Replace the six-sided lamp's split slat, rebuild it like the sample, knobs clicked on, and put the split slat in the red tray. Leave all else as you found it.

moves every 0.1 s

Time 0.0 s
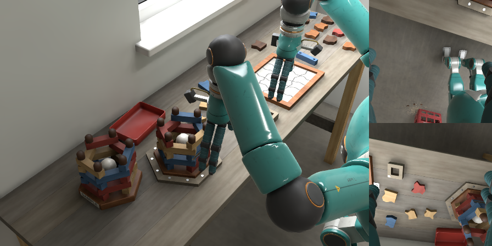C540 R566665493499600500458499409126t500425646i512574647m488574647e601624558 L519661426500600500542500591126t500575645i512426647m488426647e545638364

hold
R500498500e497502500 L500498500
R501493500e492505501 L501493500e501493500
R501486499e490503500 L501486500e502487500
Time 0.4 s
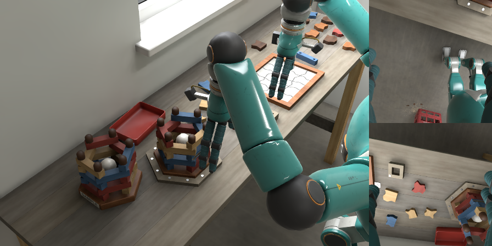C540 R566663493499600500458499409126t500425646i512574647m488574647e599626558 L520659426500600500542500591126t500575645i512426647m488426647e545637365

R500480499500500501500e491497498 L501480499500500501500e502482500
R500475500e492492497 L501475499e502479501
R501474500e494488496 L500473500e502477502
R501476500501500500500e497486496 L500474500e503476501
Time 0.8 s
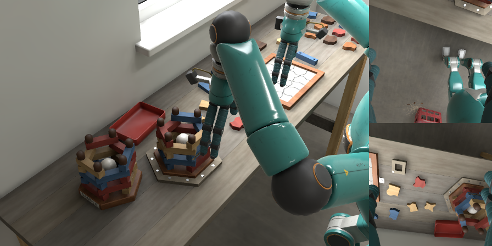C540 R567652493498600500458499409126t500425646i512574647m488574647e596622557 L520648426499600500542500591126t500575645i512426647m488426647e546628365

R500478500e499484496 L501477500e503478500
R501478499e500484497 L501478499501500501500e503479499
R501478499500500501500e501483497 L500478499e503479499
R501478499e503482497 L500477500e503478500
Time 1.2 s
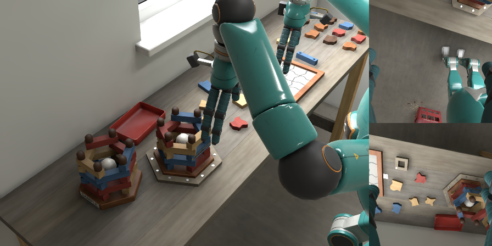C540 R567642493497600500458499409126t500425646i512574647m488574647e596615555 L520638425499600501542499591126t500575645i512426647m488426647e548618365

R501478500e503482497 L501478500e503477501
R500477500e504481496 L501478500e504477501
R500480500e505481496 L501480500e504479500
R501481500e506482496 L500480500e504479501
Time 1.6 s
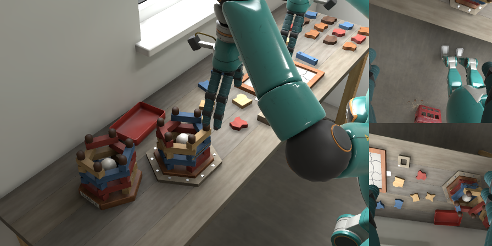C540 R567632493497600500458499409126t500425646i512574647m488574647e598607554 L521628425499600501543499590126t500575645i512426647m488426647e549609365

R500480500e507482495 L500479499e505478501
R499482500e508484494 L500481500e505480502
R499486501e508488494 L499486500e505483503
R498491501500500499500e509492494 L497493501499500499500e506484503
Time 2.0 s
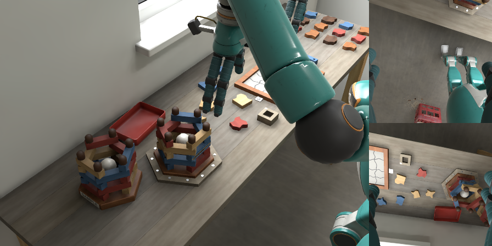C540 R567625493497600500458499409126t500425646i512574647m488574647e602600551 L521621425499600501543499590126t500575645i512426647m488426647e551600366

R497500501499500498500e503501495 L496501502e503491504
R497503502e499506498 L496504502499500499500
R498505502
hold
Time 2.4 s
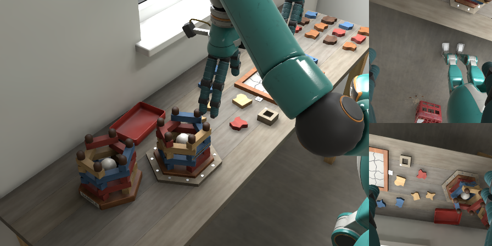C540 R566626494500600499458499409126t500425646i512574647m488574647e602602550 L519623426501600500543500590126t500575645i512426647m488426647e552598368

R501496499
hold
B504497497
B513490491
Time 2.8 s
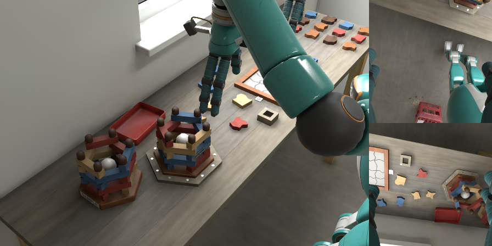C540 R566625494499600500458499409126t500425646i512574647m488574647e602601551 L519622427500600500543500590126t500575645i512426647m488426647e551598368

B524482483
B530477479
B529478480
B520485487
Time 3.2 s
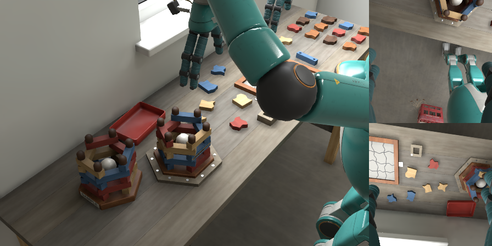C540 R560626515499600499452499412126t500425646i512574647m488574647e601601566 L510622450501600499548500588126t500575645i512426647m488426647e540598386

hold
hold
hold
hold
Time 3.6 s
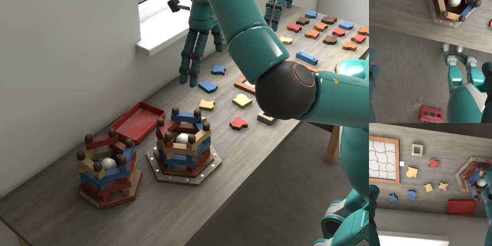C540 R562625513499600500452499412126t500425646i512574647m488574647e601601568 L511622448500600500548500588126t500575645i512426647m488426647e539598389

hold
hold
hold
hold
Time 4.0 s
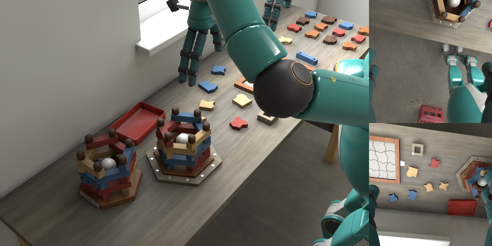C540 R561626514499600500452499412126t500425646i512574647m488574647e601601568 L510622449500600500548500587126t500575645i512426647m488426647e539598389

hold
hold
R497504498499492503500t500506500i500494500m500494500e505496504 L496507505500503500500t500494500i500506500m500506500e500499502
R494509495498484507500t500512500i500488500m500488500e510491507 L493513510500506500500t500488500i500512500m500512500e499498504
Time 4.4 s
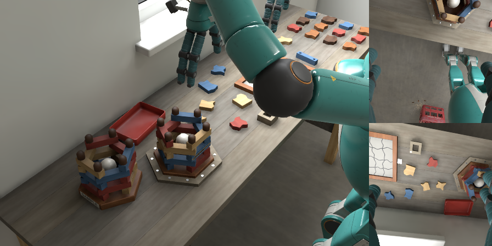C540 R560627513496600498460497409124t500429646i512570647m488570647e602601569 L509624451500600500551500586125t500572646i512430647m488430647e539597390

R490514493498475511500t500511500i500489500m500489500e514489510 L492517513500508500500t500488500i500512500m500512500e498498507
R487518491499468514500t500509499i500490499m500490499e511499512 L490520514500509500500t500490500i500511500m500511500e497499508
R486520490500465516500t500507500i500489500m500489500e504512512 L489521515500510500500t500493500i500511500m500511500e496502509
R485521490502464517500t500506500i500489500m500489500e501520512 L489521515500510500500t500495500i500511500m500511500
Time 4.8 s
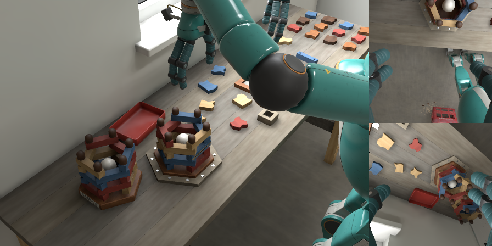C540 R554635509477597491507493400097t500441646i512555647m488555647e605601573 L505633457501600499562500578097t500559646i512445647m488445647e537597393

R485520490504465518500t500506500i500488500m500488500 L489520515500510501500t500495500i500511500m500511500
R486519489505466518500t500507500i500489500m500489500e498526510 L490520515501510501500t500494500i500511500m500511500
R486520489507466519500t500507500i500489500m500489500e498528509 L490521515501509500500t500492500i500511500m500511500
R486521490509467520500t500508500i500488500m500488500 L489521515500509500500t500492500i500511500m500511500
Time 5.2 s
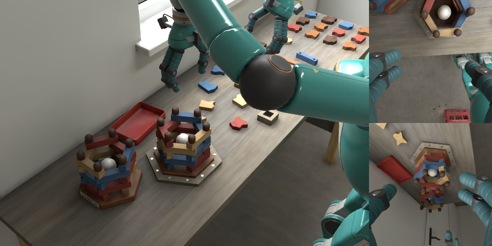C540 R547643504457589483555510417076t500449646i512542647m488542647e605611578 L500642464501600500573499569076t500551646i512458647m488458647e534601398

R486519490511468521500t500509500i500488500m500488500 L489519515500509501500t500491500i500512500m500512500
R486521490513470521500t500509500i500488500m500488500 L490522515500510500500t500491500i500512500m500512500
R485521489515471522500t500509500i500488500m500488500 L490521515500510500500t500491500i500512500m500512500
R485521489516472522500t500509500i500488500m500488500 L489521514500509500500t500491500i500512500m500512500
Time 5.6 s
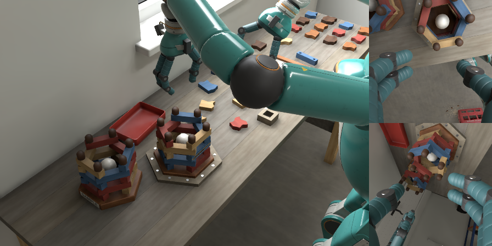C540 R540652499439576476575546453051t500460646i512528647m488528647e605620580 L495651470500600500582500557052t500541646i512472647m488472647e531605404

R486521490517473522500t500512500i500487500m500487500 L489521515500509500500t500489500i500506500m500506500
R486521490518474523500t500512500i500487500m500487500 L489521515500510500500t500488500i500505500m500505500
R485521490520476524500t500512500i500494500m500494500 L490520515500510501500t500487500
R486520490520479524500t500513500i500495500m500495500 L490520514500509501500t500495499i500506499m500506499
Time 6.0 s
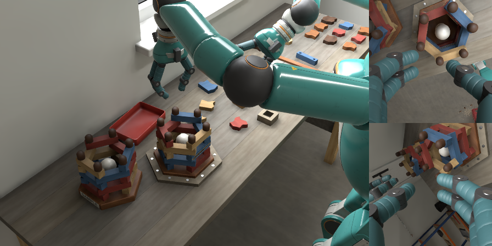C540 R534660494425559470563578498025t500474646i512516647m488516647e605628581 L491660477500600499589500545032t500527646i512478647m488478647e528610411

R488516491517483520500t500513500 L490518513500508500500t500484494i500514495m500514495
R492512494513488514500t500505498i500494498m500494498 L492515511500507500500t500497500i500500499m500500499
R496506497507494508500t500516493i500486494m500486494 L496509507t500499501i500496501m500496501
R499502499t500503500i500501500m500500499
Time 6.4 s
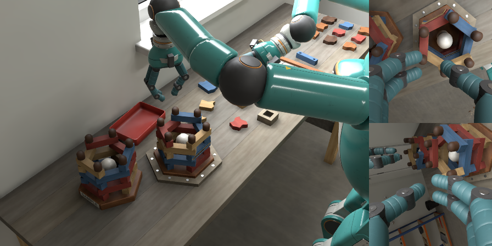C540 R531665492420550467546587519002t500488642i512507644m488507644e605633581 L488665480500600499593500538024t500522645i512481646m488481646e527613417

Ri500504502m500504502 L500500500501501500500
Ri500507503m500507503
L500500500500500500500
R499501501 L500500499
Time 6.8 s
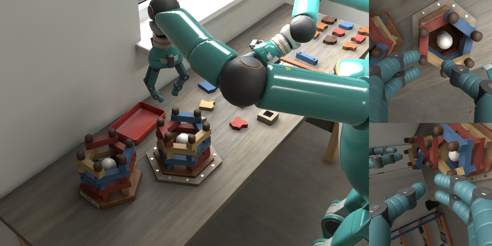C540 R531665492420550467546587518011t500485646i512513647m488513646e605633581 L488665480500600500593500537026t500522646i512479647m488479647e527613417

R497508500 L501505496
R494517498 L501512492
R492523497 L501516489
R492525497 L501517488
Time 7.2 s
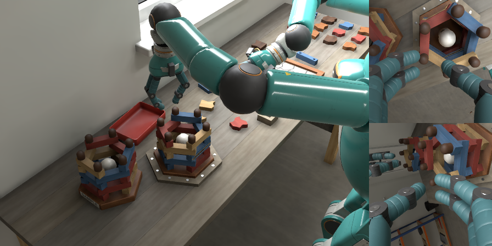C540 R528672491420550467546587518011t500485646i512513647m488513647e604637580 L488670477500600500593500537026t500522646i512479647m488479647e527615413

R492526497 L501517489
R492526497 L501518489
R492526498500501500500 L502518489
R492526498 L501518488
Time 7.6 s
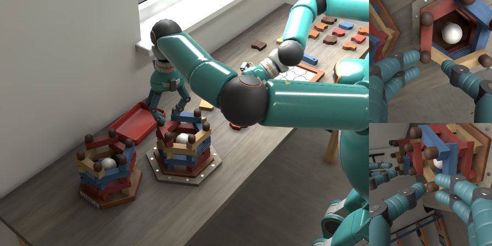C540 R524683490420550468547587518011t500485646i512513647m488513647e603646577 L489678472500600500593500537026t500522646i512479647m488479647e527618408

R492523498 L501516489
R493520498 L501514490
R496512499 L501508495
hold
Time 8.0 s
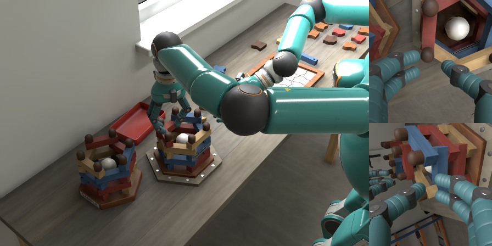C540 R522690489419550468547587518011t500485646i512513647m488513647e602652575 L489683469500600500593500537026t500522646i512479647m488479647e527620404

L500500500
hold
R499501499
R493508497
R488515495
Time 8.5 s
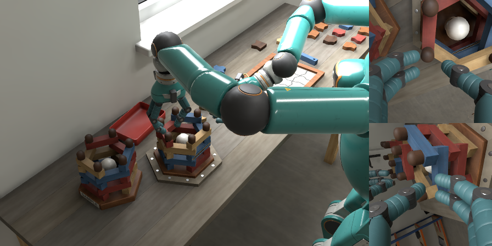C540 R521692489419550468547587518011t500485646i512513647m488513647e602652574 L489683469500600500593500537026t500522646i512479647m488479647e527620404

R486516495
R487514496
R489510497
R492507497
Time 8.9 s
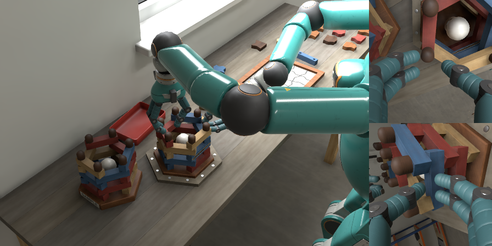C540 R515698487419550468547587518011t500485646i512513647m488513647e599656569 L489683469500600500593500537026t500522646i512479647m488479647e527620404

R496504498
hold
hold
hold
R499501500
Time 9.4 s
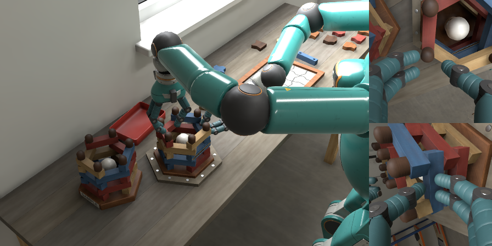C540 R514699486419550468547587518011t500485646i512513647m488513647e599656568 L489683469500600500593500537026t500522646i512479647m488479647e527620404

R498503499
R497506499
R496507499
R496507499
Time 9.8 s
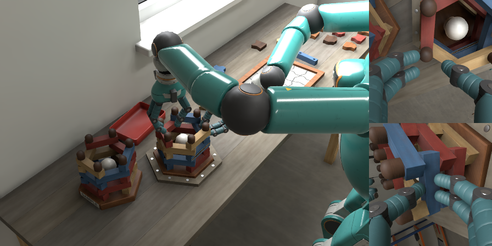C540 R514700486420550468547587518011t500485646i512513646m488512646e599657568 L489683469500600500593500537026t500522646i512479647m488479647e527620404

R495508498
R494509498m500502501
R493510498t500502499i500502501
R494511498t500504499
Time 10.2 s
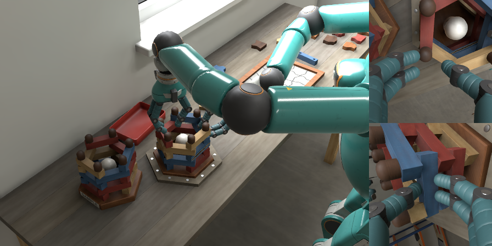C540 R513702486419549468546587518014t500481646i512512646m488512646e599659567 L490683469500600500593500537026t500522646i512479647m488479647e527620404

R494512498t500506498i500499500m500499500
R493512498501500499500t500509498i500498500m500498500
R493512498t500509497
R492512498
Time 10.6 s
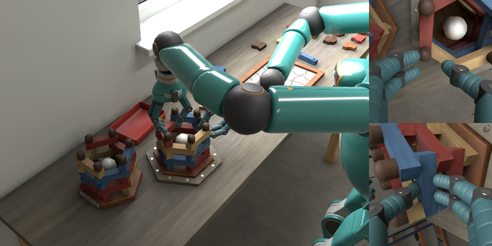C540 R513702486419549468545587518015t500479646i512511645m488511645e599659567 L490683469500600500593500537026t500522646i512479647m488479647e527620404

hold
hold
L496514499
R492512497 L495526499t500499500
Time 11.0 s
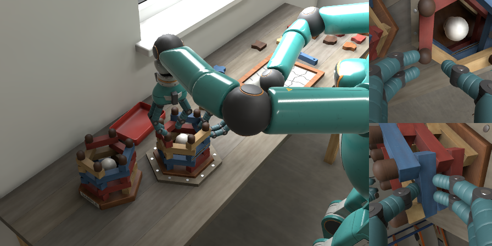C540 R513702486419549468545587518015t500479646i512511645m488511645e599659567 L490687469500600500593500537026t500522646i512479647m488479647e527621404

R491513497 L495525499t500494498i500504499m500504499e499506502
L496514500t500498500i500502500m500502500e499501501
R491513497t500511498 Lt500493498i500506499m500506499
L497503499t500488496i500510497m500510497
